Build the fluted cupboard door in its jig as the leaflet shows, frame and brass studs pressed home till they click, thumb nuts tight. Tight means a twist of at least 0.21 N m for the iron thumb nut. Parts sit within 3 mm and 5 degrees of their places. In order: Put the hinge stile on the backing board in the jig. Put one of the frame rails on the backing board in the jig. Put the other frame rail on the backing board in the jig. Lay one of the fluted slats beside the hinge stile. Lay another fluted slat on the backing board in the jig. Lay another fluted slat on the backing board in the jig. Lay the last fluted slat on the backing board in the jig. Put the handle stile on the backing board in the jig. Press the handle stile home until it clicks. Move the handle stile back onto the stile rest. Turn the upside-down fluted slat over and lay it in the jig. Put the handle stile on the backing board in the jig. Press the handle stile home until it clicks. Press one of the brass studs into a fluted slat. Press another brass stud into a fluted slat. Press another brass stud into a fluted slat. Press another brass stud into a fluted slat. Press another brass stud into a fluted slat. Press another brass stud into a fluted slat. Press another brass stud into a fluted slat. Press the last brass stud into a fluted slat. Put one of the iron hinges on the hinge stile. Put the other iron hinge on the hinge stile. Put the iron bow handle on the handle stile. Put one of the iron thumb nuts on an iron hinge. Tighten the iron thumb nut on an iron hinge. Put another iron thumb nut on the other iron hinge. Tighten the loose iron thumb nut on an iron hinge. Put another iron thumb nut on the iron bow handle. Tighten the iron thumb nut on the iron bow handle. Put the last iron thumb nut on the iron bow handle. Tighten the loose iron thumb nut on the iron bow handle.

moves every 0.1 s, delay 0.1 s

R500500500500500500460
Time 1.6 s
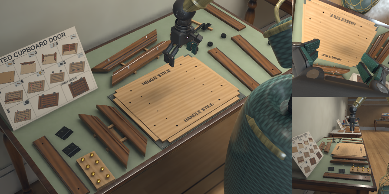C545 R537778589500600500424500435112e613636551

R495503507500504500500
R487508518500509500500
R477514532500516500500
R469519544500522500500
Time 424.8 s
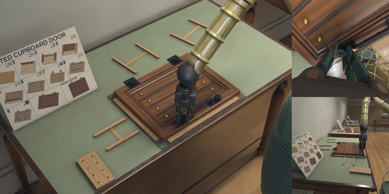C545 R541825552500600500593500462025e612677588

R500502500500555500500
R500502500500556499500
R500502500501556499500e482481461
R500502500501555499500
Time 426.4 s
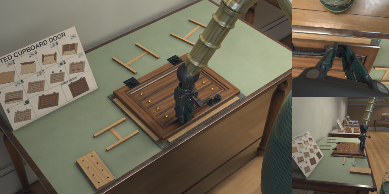C545 R541825552499600500407499462024e596660549

R500502500500546500500e499501499
R500502500500548500500e499502501
R500502500500544500500e500502504
R500502500500526500500
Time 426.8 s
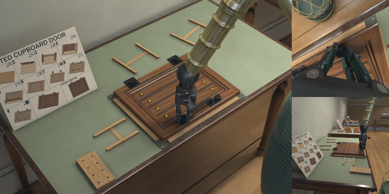C545 R541825552500600500404500528024e596660549

R500502500500509500500
hold
hold
R500501500500499500510
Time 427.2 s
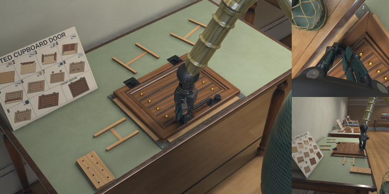C545 R541825552499600500409500543024e596660549

R500501500500495500507
R500501499500477500500e505504516
R500500499500458500500
R500500500500449500500
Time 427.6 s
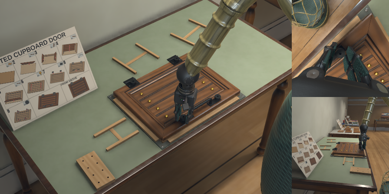C545 R541825551500600500402500519032e598662555

R499500501500448500500e513511537
R497500505500447500500
R500501502500447500500e516516540
R501499500500448500500
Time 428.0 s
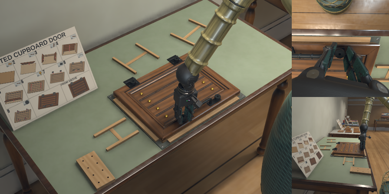C545 R541825552500600500418500443032e604667571

R500499498500448500500
R499500499500448500500e514521535
R500501500500449500500
R500500500500448500500e513522531
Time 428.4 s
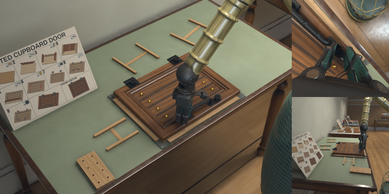C545 R541825551500600500482500402031e611676586

R500500501500447500500
R500501500499447500500e512523527
R500501500500448500500e511522524
R500500500500448500500
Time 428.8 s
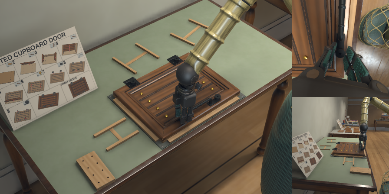C545 R541825552500600500558500418032e616685598

R500500499500447500500e508519518
R500500499500448500500
R500500500500448500500e507518515
R500500499500448500500
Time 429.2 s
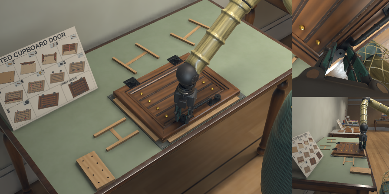C545 R541825552500600500599500484032e619693605

R499500501500448500500e506517512
R497501504500447500500
R500502501500447500500e506516511
R501500499500448500500
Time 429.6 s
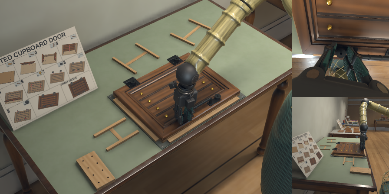C545 R541825552500600500580500560032e622700610

R500500499500451500483e505514509
R500500500500470500500
R501500500500494500500
R500500500500522500500
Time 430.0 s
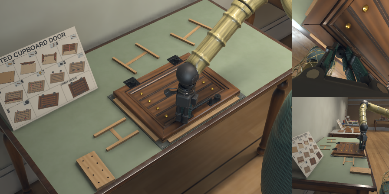C545 R541825552500600500537500593025e623704612

R500501500500542500500e497490494
R500501500500551500500
R500501500500553500500e495487491
R500501500500553500500
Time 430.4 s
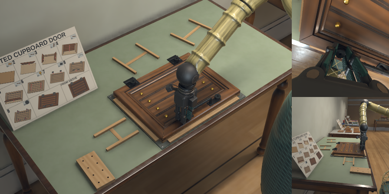C545 R541825552500600500584500554024e621698608

R500501500500552500500e494486490
R500501500500553500500e494486489
R500501500500552500500e493485487
R500501500501552500500e492483485
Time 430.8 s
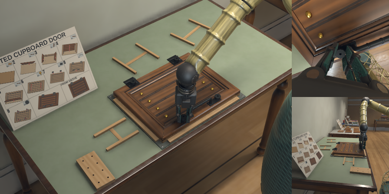C545 R541825552500600500598500478024e619692603

R500502499501553500500
R500501500500553500500e490480480
R500501500500554500500e489480479
R500501500501555500500e488479476
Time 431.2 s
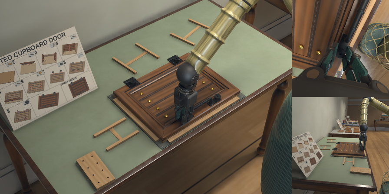C545 R541825552500600500552500415024e615683595

R500501500501555500500
R500501500500554500500
R500501500500555500500e485478467
R500501500500556500500
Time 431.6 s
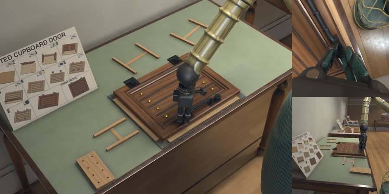C545 R541825552500600500472499404024e609673583

R500501500500556499500e483481463
R500501500501555499500e484483463
R501501500501555499500
R501501500500555499500
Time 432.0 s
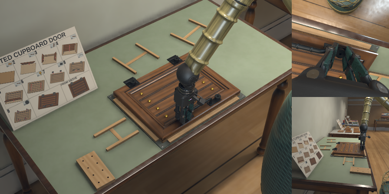C545 R541825552499600500410499457024e603665567

R501501500500555499500e484488461
R500501500501553499500e485491463
R500501500501549499500
R501501500500545500500e490496476
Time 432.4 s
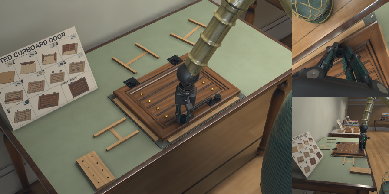C545 R541825552499600500407499536024e597661552

R501501500500532499500e495499490
R501501500500521499500e498501498
R501501500500516500500e500501502
R500501500500515499500
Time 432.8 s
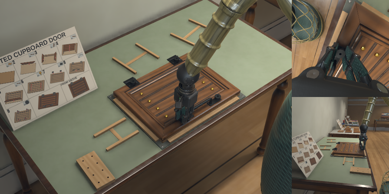C545 R541825552499600500432500573024e596661549

R500501500500515499500e498501497
R501501500500515500500e500501500
R501501500500513500500e500501502
R501501500500507499500
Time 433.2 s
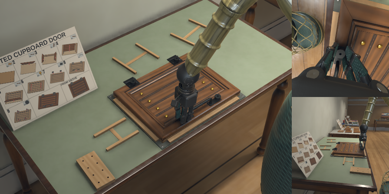C545 R541825552499600500450500587024e596661549

hold
hold
R501502500
R501504500
R501506500
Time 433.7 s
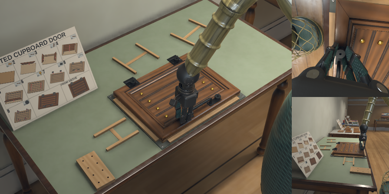C545 R541825552499600500454500589024e595661549

R501508500
R501509500
R501511500e495508505
R501513500e495509507
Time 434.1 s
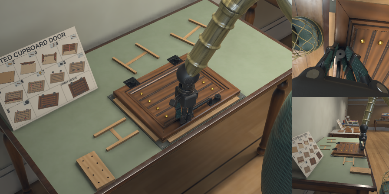C545 R541826552499600500454500589024e595661549

R500501501500500500500e500500499
R500501500e499499496
R500502500e498501498
Re498501499
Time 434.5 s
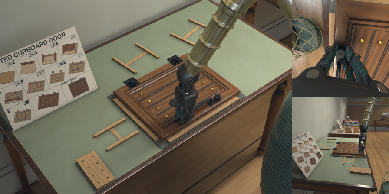C545 R541825552499600500455500589024e596661549

hold
hold
hold
R501503500500498500500
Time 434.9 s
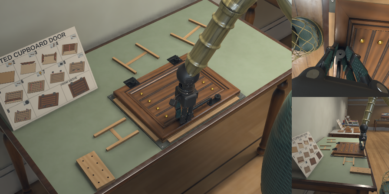C545 R541825552499600500455500589024e595661549

R501505500
R501506500500499499500
R501508500
R501509500
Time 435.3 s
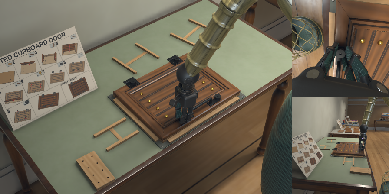C545 R541826552499600500454499589024e595661549

R501511500e495507505
R501513500e494509506
R501514500
R501516499
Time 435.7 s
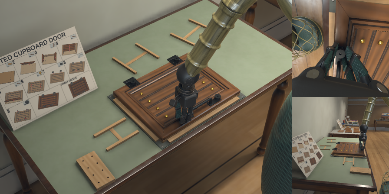C545 R541826552499600500454500589024e595661550

R501517499
hold
R499501501500500500500
hold
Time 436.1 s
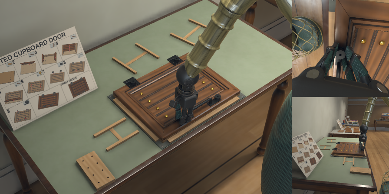C545 R541827552500600500455500589024e595662550

hold
hold
hold
R499497500500499500510
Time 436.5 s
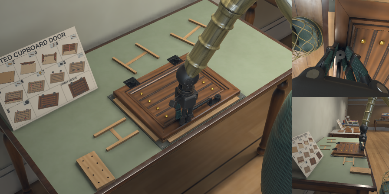C545 R541827552500600500455500589024e595662550

R499494500500494500507
R499495500500475500500
R500498499500455500500e512505529
R500500500500446500500
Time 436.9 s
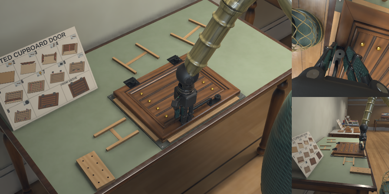C545 R541825552500600500426500568031e598662556

R500501500500445500500e514512539
R500500499500446500500
R500500499500445500500e516517541
R500501500500445500500
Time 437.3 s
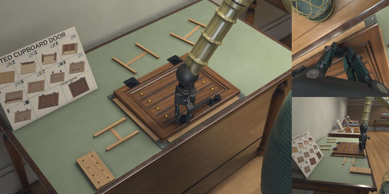C545 R541825551499600500400500491031e605668573

R500501501500445500500e516522540
R500500500500445500500
R500500500500446500500e514523533
R500501499500446500500e513524531
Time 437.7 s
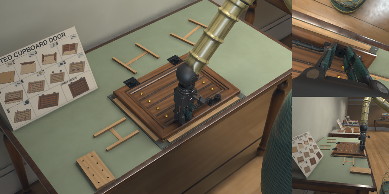C545 R541825552499600500440500420031e612677589

R500501500500445500500e512524528
R500500500500445500500e511522524
R500500500501446500500e510521521
R500502501500446500500
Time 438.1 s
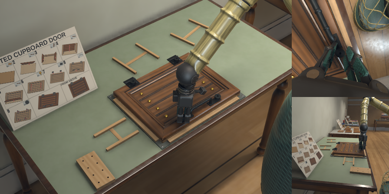C545 R541825552500600500518500402031e617687599

R500501500500446500500e508519517
R499499499500447500500
R500500499500448500500e506517513
R500501500500448500500e507518513
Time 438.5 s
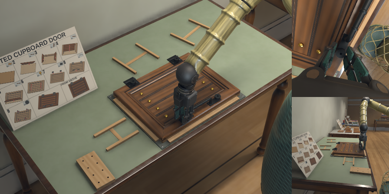C545 R541825552500600500584500445031e620695606

R501501500500448500500e507516512
R500500499500448500500e505514510
R500500499500448500500e504514509
R498500503501448500500e505512508
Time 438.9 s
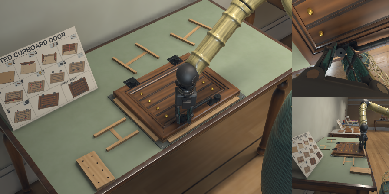C545 R541825552500600500598500521031e622701610

R500501501500447500500
R500500499500448500500e504512507
R500499499500450500500
R500500500500458500484e504509506
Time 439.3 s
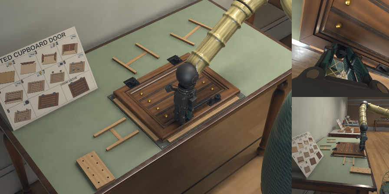C545 R541825552500600500555500584031e624706613

R500500500500478500500
R501500500500502500500
R501500500500527500500e499495497
R500500500500544500500
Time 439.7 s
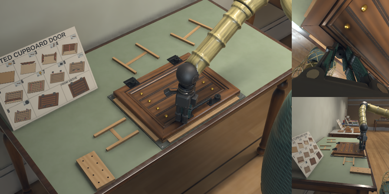C545 R541825552500600500553500585025e624707614

R500500500500551500500e496490494
R500501500500552500500
R500501500500552500500e497488494
R500501500500552500500e496490493
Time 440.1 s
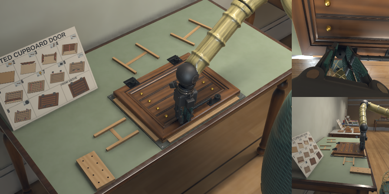C545 R541825552500600500597500523025e622702611

R500501500500553500500
R500501500500552500500e495487491
R500501499500553501500
R500500500500479500500
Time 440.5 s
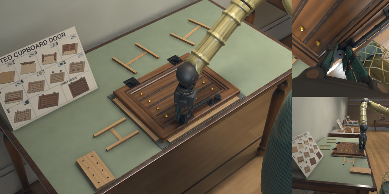C545 R541826552500600500585500447025e620696607

Re503511507
hold
hold
hold
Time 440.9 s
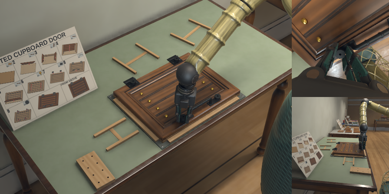C545 R541825552500600500598500482024e621698608

R500501500
R500503500
R500505500
R500507500
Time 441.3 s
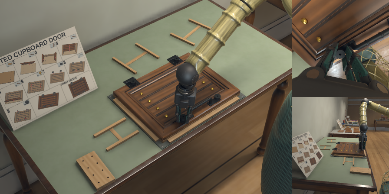C545 R541826552500600500598500482024e621698608

R500509500
R499509500
R499511500
R499513500
R499501500
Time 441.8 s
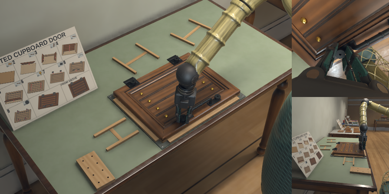C545 R541826552500600500598500482025e621698608

hold
hold
hold
R499500500
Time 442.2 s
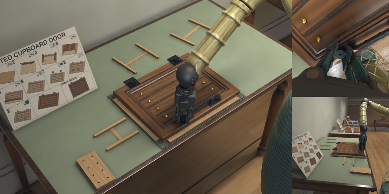C545 R541826552500600500598500482024e621698608

hold
R499500500500505500500
R499500500500515500500
R499500500500523500500e497496496
R499500500500526500500
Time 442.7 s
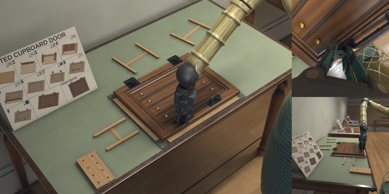C545 R541826552500600500593500464024e620696607

R499500500500527500500
R499500500500527500500e496492493
R499500500500526500500
R499500500500527500500e496492493
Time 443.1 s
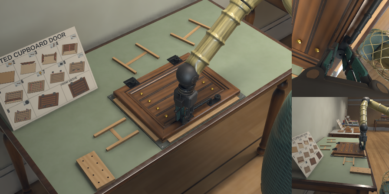C545 R541826552500600500572500431024e619693604

R499500500500523500500
R499500501500513500500
hold
hold
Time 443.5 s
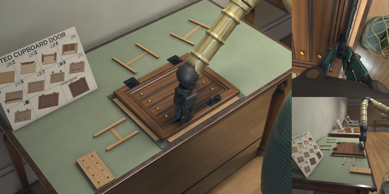C545 R541826552500600500556500417024e618691602

R499497499500500500510
R499495498500495500507
R499495498500477500500e504507507
R500498499500457500500e506516513
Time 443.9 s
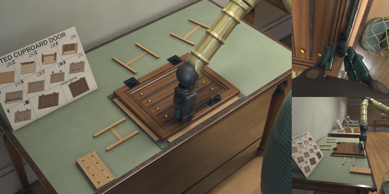C545 R541825551500600500568500426031e619691603

R500501500500448500500e506519514
R500501501500447500500
R500500499500448500500e506516511
R500499499500449500500
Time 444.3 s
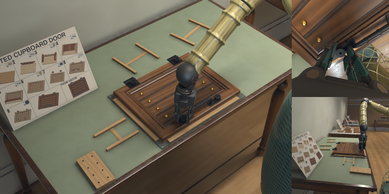C545 R541825551500600500600500496032e621699609

R500500501500449500500e505515509
R500500501500449500500
R500500499500449500500e504514508
R500500499500449500500
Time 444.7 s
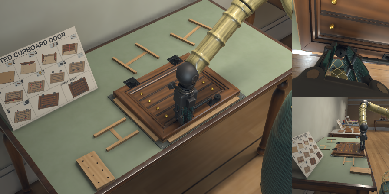C545 R541825551500600500574500567031e623704612

R500501500500450500500e504512507
R500500500500450500500
R500500500500449500500e503511506
R499500499500449500500
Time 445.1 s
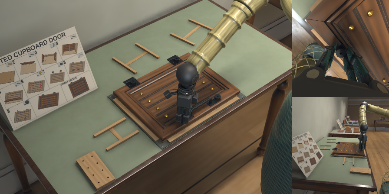C545 R541825551500600501507499600031e625709615

R499500501499460500484e504508505
R501500501499481500500
R501500500500507500500
R501500499500532500500e498495497
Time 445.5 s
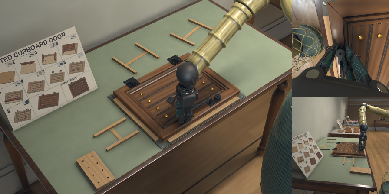C545 R541825552500600500477500597025e625710615

R501500499500546500500e498494497
R501500499500550500500
R501501499500552500500e496491494
R501501499500552499500
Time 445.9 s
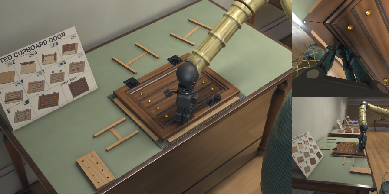C545 R541825552500600500547500588025e624707614

R501501499500553499500e495489493
R501501498500554500500e495490493
R501501498500554500500
R501501498500554500500e494487491
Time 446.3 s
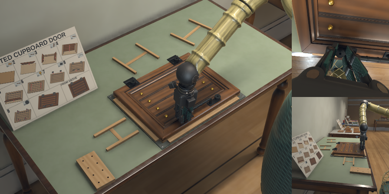C545 R541825552500600500596500528025e623701611

R500501498500553500500
R500501498500553500500e494487490
R500501498500554500500
R500500500500486500500
